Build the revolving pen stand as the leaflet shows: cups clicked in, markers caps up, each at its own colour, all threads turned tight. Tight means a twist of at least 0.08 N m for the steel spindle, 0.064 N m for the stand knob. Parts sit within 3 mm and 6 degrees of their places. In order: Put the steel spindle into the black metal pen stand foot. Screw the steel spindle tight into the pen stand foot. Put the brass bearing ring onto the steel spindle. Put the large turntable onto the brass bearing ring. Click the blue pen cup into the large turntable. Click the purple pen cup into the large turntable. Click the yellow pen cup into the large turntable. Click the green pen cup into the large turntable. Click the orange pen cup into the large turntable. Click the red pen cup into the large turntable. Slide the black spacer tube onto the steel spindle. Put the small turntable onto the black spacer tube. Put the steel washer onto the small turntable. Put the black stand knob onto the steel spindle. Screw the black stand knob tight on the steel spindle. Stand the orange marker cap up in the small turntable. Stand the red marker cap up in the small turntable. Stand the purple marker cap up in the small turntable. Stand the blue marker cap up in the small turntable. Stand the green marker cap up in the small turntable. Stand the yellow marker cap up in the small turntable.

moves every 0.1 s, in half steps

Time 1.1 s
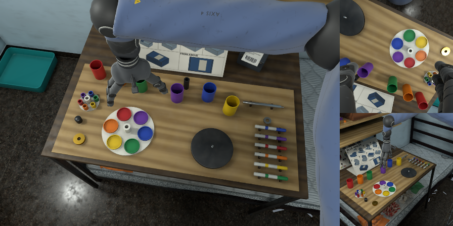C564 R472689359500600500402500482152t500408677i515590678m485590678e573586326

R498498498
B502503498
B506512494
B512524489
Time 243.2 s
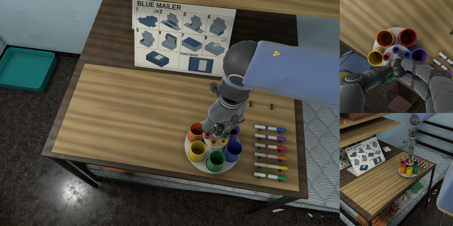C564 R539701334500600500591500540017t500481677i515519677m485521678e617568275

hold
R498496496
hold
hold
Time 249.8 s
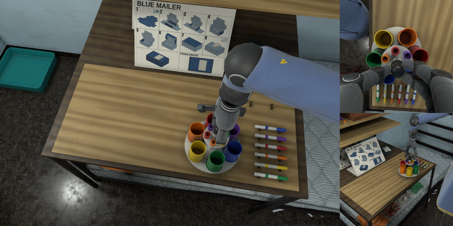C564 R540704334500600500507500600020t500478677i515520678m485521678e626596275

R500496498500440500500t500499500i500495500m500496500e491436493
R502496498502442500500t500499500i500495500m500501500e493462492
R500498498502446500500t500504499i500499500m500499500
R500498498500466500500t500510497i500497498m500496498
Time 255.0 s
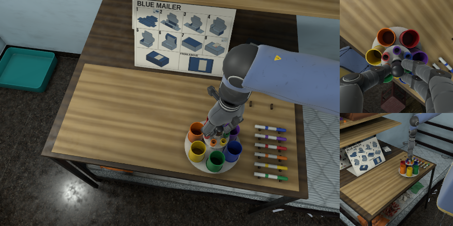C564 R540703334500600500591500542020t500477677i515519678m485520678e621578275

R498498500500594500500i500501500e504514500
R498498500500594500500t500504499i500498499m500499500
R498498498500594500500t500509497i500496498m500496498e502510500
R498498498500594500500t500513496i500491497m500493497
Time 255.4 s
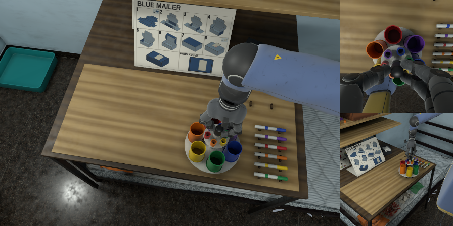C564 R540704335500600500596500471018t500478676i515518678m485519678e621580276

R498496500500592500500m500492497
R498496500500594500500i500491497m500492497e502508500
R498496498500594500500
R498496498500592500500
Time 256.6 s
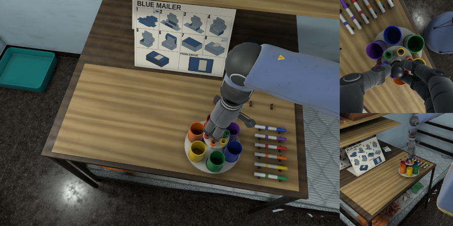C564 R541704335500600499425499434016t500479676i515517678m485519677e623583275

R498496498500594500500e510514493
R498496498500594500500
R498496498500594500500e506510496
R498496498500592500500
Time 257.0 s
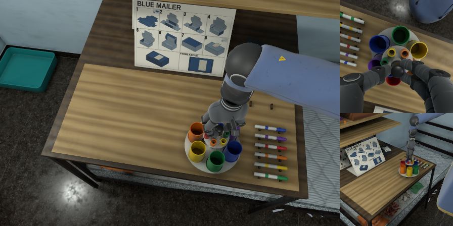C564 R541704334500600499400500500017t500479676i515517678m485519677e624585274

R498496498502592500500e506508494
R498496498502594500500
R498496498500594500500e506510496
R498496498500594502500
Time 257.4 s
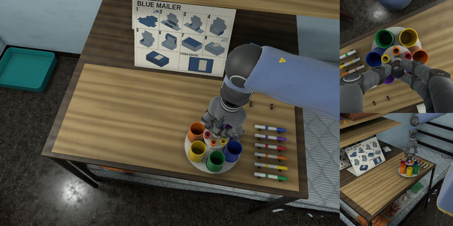C564 R540704334500600500424500565016t500479676i515517678m485519677e624587274

R496496500500594500500e508508495
R498496500500588500500
R498496500500554500500
hold
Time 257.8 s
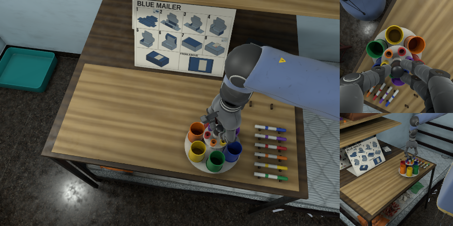C564 R540704334500600500466500594016t500479676i515517678m485519677e625588274

R500496500500502500500
hold
R498498498
hold
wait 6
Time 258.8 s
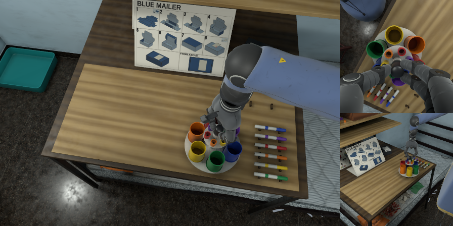C564 R540704334500600500466500594016t500479676i515517678m485519677e625588274

R498496498500506500500i500492497m500493498
R498496498502540500500t500505498i500496499m500497499
R498496498502574500500t500499500i500501500m500501500e502510498
R498496500500578500500t500498500i500502500m500502500
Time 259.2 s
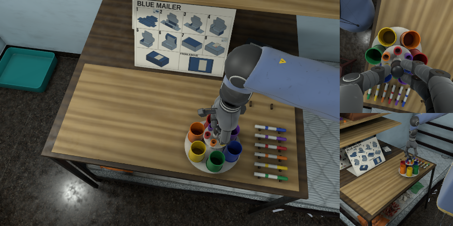C564 R540704334500600501502499600019t500478677i515518678m485520678e625589274

R498498500500562500500t500497500i500503500m500503500
R498498498500512500500t500497500i500503500m500503500e504502496
R498496496500450500500m500502500
R500496496500416498500e500496498
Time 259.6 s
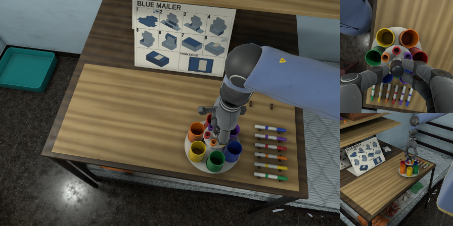C564 R540704334500600500494500600025t500474677i515521678m485523678e625589274

R500498498500408498500i500503500m500501500
R498496500500408500500e506498494
R498496500500408500500
R500496500500410500500e502498496
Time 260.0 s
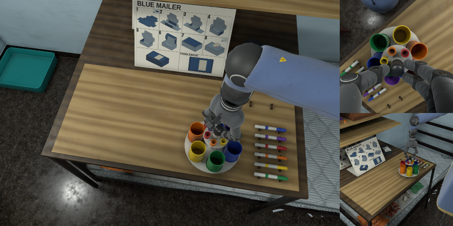C564 R540704334500600500431500572027t500474677i515524678m485523678e625588274

R498498498500408500500
R498498498502408500500m500501500e504496494
R498498498502408500500
R498496500500410498500
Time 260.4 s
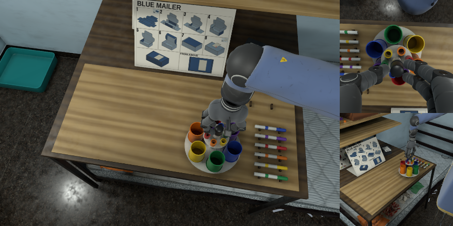C564 R541704334499600500401499511027t500474677i515524678m485524678e625587274

R498496500500408498500e498496502
R498496500500406500500
R498496498500406500500e500494498
R496498498500406500500
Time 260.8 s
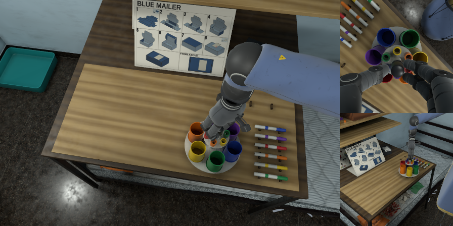C564 R541704335499600499418499442027t500474677i515524678m485524678e624585274

R496498500502404500500e496492500
R496498498502404500500
R496496498500404498500
R496496498500404498500e496496504
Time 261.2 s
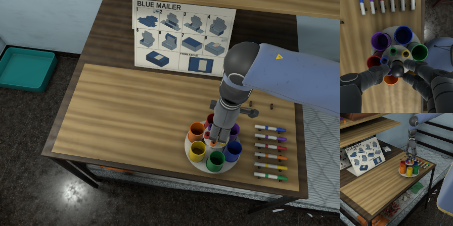C564 R540704335500600499479499402027t500474677i515524678m485524678e623583276

R496496498500406500500
R496496496500406500500e500494498
R498498496500406500500
R496498496502404500500e500496498
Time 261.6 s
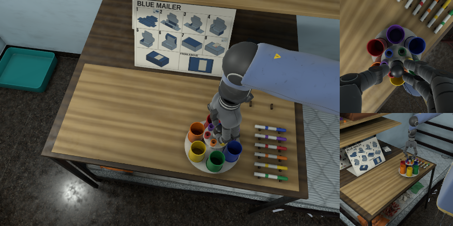C564 R540704335500600499549499413027t500474677i515524678m485524678e622581276

R496498498502404500500
R496496498500404500500e500494498
R498496496500404500500
R498496496500404500500e502496496
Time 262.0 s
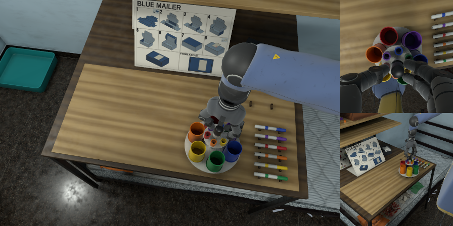C564 R539704335500600500595500469027t500474677i515524678m485524678e621579276

R500498496500406500500
R498496496502406500500e500496496
R498496496502406500500
R498496496500420498500
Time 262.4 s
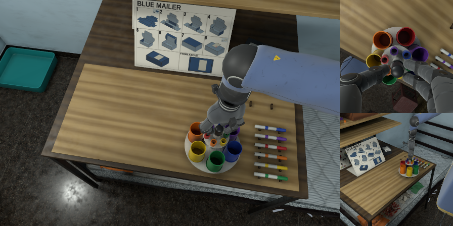C564 R540704334500600500592500538027t500474677i515524678m485524678e621578275

R498498498500458498500
R498498498500486500500
hold
hold
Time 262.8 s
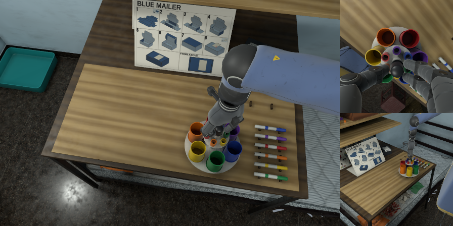C564 R540704334500600500587500549027t500474677i515524678m485524678e621578276

R498496498500472500500t500505500i500495500m500496500e502494496
R498496498500454500500
R498496498500502500500t500505500i500495500
R498498498500562500500t500500499i500495500m500496500
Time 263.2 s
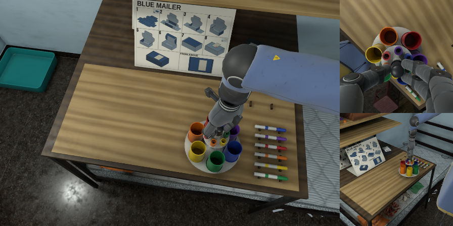C564 R540704334500600500584500554020t500478677i515519678m485521678e620577275

R498498500500588500500i500499500m500496500e504510500
R498498500500594500500t500499500i500501500
R496498498500594500500t500505499i500498499m500499500e504510500
R498498498500592500500t500510497i500494498m500497498
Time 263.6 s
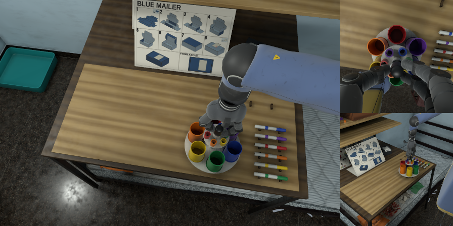C564 R540704334500600500599500485019t500478676i515519678m485520678e621578276

R498496500500592500500t500514496i500490497m500493497
R498498500500594500500t500512496m500492497e506512498
R500498498500592500500
R500496498500592500500e502508498
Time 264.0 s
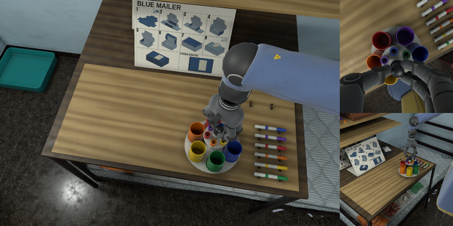C564 R540704335500600499565500424017t500480676i515518678m485519678e622581276

R500496498500594500500
R498496498500594500500
R498496498500592500500e506512498
R500498498500592500500
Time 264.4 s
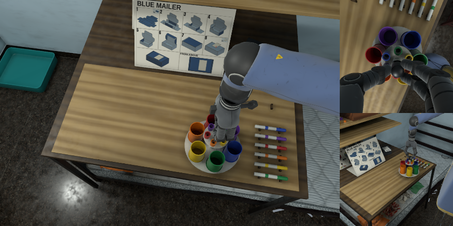C564 R540704335500600499500499400017t500480676i515518678m485519678e622582275

R498498498500592500500e506510496
R500496498500594500500
R500496498500594500500
R498498496500592500500e506510496
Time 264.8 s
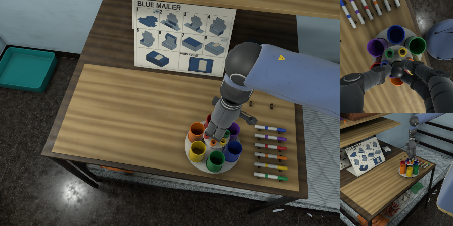C564 R541704335499600499434499425017t500480676i515518678m485519678e623585275

R498498496500592500500
R498496496500592500500
R498496496500592500500e506510496
R498498498500592500500
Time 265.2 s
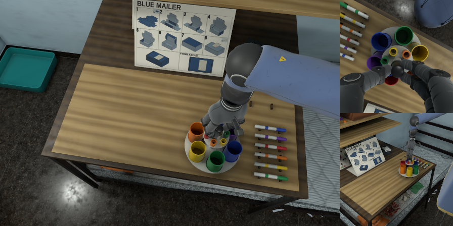C564 R541704334500600500401499486017t500480676i515518678m485519678e624586274

R498498498500592500500e506508496
R498496496500594500500
R496496498500592500500e506510496
R496498498500592500500
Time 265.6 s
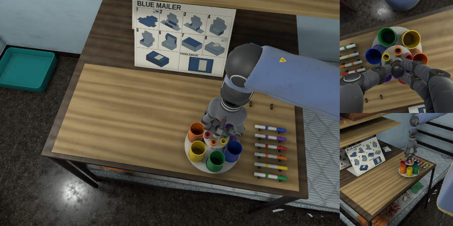C564 R541704334500600500416500554016t500480676i515518678m485519677e625587274

R496496498500592500500e506508496
R496496498500592500500
R496498498500582500500e504506498
R498498498500546500500
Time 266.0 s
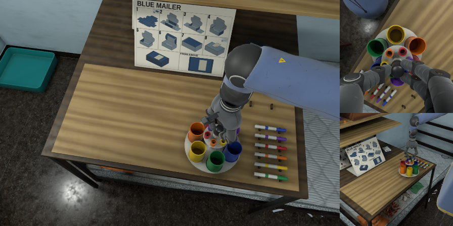C564 R540704334500600500463500593016t500480676i515518678m485519677e625588274

R498496498502514500500
hold
Rt500508497i500492497m500495498
R498496500500510500500t500505498i500495498m500497499
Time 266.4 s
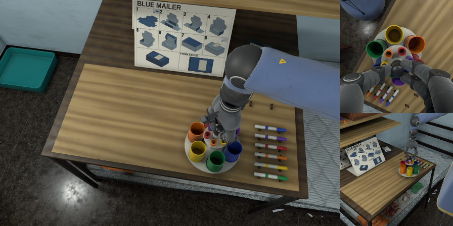C564 R540704334500600501467499594017t500479676i515518678m485519677e625588274

R496498500500546500500t500501500i500499500m500499500
R496498498500576500500t500499500i500501500m500501500e504506498
R498496498500576500500t500498500i500503500m500503500
R498498498500556500500t500497500i500504500m500504500
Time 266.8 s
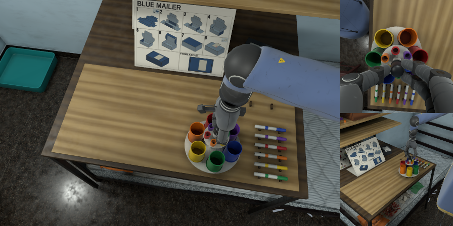C564 R540704334500600500515500599021t500477677i515520678m485521678e625589275

R498498498500500500500
R500498498500440500500e504496494
R500498498500414500500i500503500
R498496498502408500500
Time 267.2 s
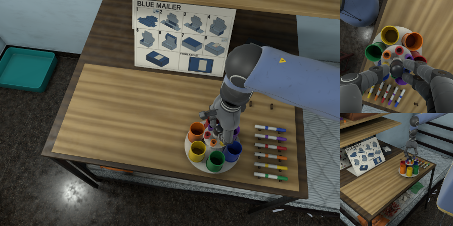C564 R540704334500600500473500596026t500475677i515523678m485523678e625588274

R498496498502408500500m500501500e504500494
R498496498500410498500t500499500
R498496498500408498500
R498498498500408500500e502498496
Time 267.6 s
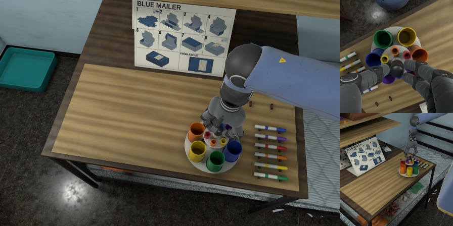C564 R540704334499600500417499556028t500474677i515524678m485524678e625588274

R500498498500410500500
R498496498500408500500e500496498
R498496500500408500500
R498496500500410498500e498496502
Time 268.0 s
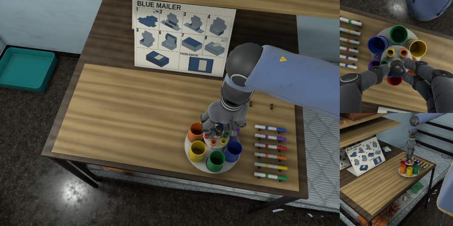C564 R541704334499600500401499489028t500474677i515524678m485524678e624586274

R498498498502408498500
R496498498502406500500e500494498
R498498498500404500500
R496496500500404500500
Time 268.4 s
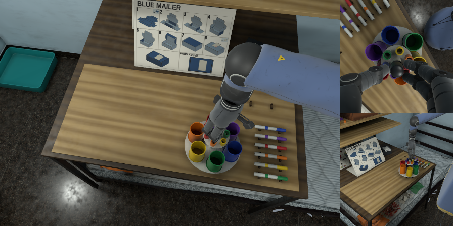C564 R540704335499600499433499426028t500474677i515524678m485524678e624584275

R496498498500404500500e498496500
R496496498500406498500
R498496498502406498500e498492500
R496496498502404500500
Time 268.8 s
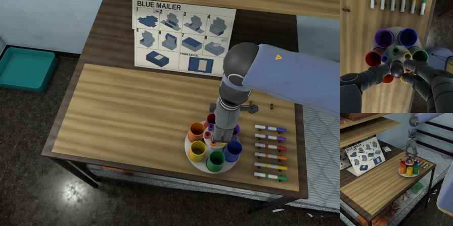C564 R540704335500600500499500400028t500474677i515524678m485524678e622582276

R496496498500406500500e500496498
R498498498500404500500
R496498498500406500500e498496500
R496496496500406500500
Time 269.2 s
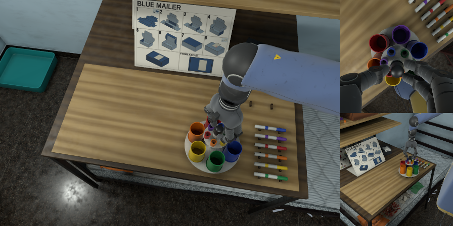C564 R540704335500600499566499425028t500474677i515524678m485524678e622581276

R496496496500406500500e500494498
R498498496502404500500
R498496496502404500500e500496496
R500496496500406498500
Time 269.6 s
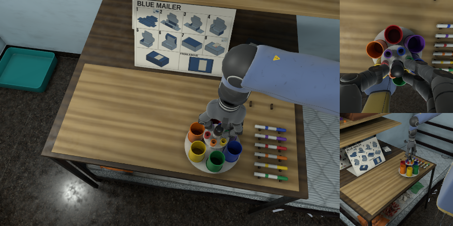C564 R540704334500600500599500489028t500474677i515524678m485524678e621579276

R498496498500406498500e502494498
R498498496500404500500
R498498496500426500500
R498498498500466500500
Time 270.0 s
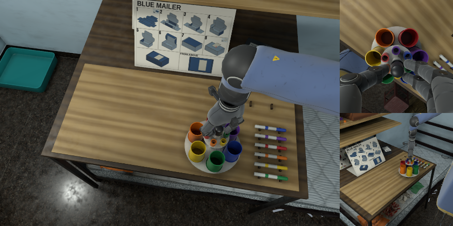C564 R540704334501600500588499547028t500474677i515524678m485524678e621578276

Re502498498
R498496498
hold
R498496496500484500500t500506500i500494500m500496500
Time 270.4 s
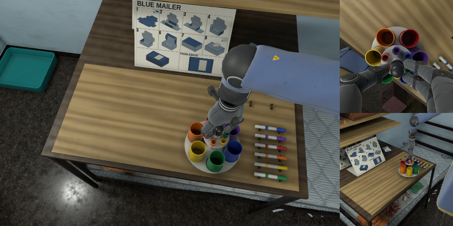C564 R540704334500600500587500549028t500474677i515524678m485524678e620577276

R498498496500456500500
R498498498500476500500t500506500m500496500
R498498500500536500500t500500499i500494500m500496501e504506498
R498498500500578500500t500500499i500499499m500495500
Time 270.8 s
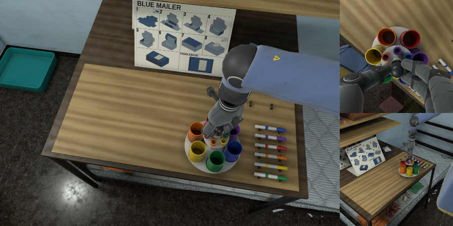C564 R540704334500600500589500545019t500478677i515519679m485520679e621577276

R498496500500592500500t500505498i500497499m500499499e502508500
R498498498500592500500t500511497i500495498m500497498
R496498498500592500500t500515495i500492497m500494497
R498496500500592500500i500491497m500492497e502510500
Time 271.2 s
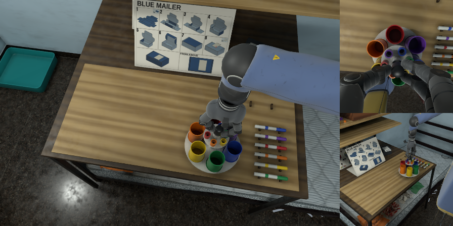C564 R539704335500600500597500476017t500480676i515519678m485520678e621579276

R500496500500594500500t500512496
R500496498500596500500
R500496498500596500500e504510498
R500496498500596500500
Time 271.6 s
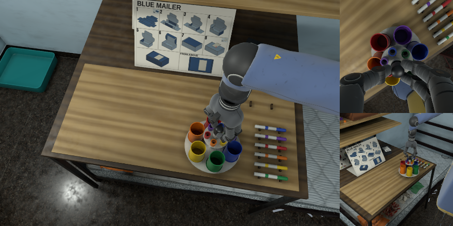C564 R540704335500600499557499418017t500480677i515519678m485520678e622581276

R498496498500596500500
R500496498500596500500e506510496
R500496498500598500500
R498496496500596500500
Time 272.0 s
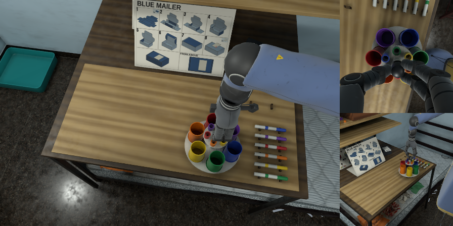C564 R540704335500600500486499401017t500480677i515519678m485520678e623583275

R498496496500594500500e504514498
R500496496500592500500
R498496496500592500500e508508493
R498498496500592500500
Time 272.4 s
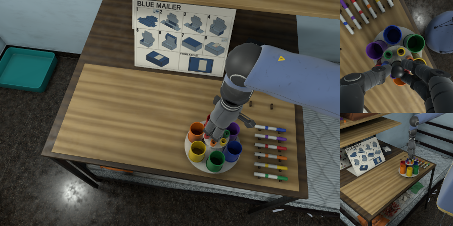C564 R541704335500600500425500434017t500480677i515518678m485519678e624585275

R498498496500592500500e506510496
R498496496500592500500
R498496496500594500500e506510496
R498498498500592502500
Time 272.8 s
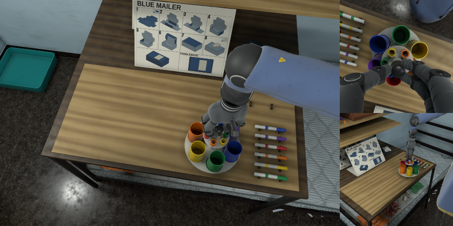C564 R541704334500600500400500499017t500480677i515518678m485519678e624586274

R496496498500592502500e504508496
R496496496500592500500
R496498498500590500500
R496496498500592500500e504510498
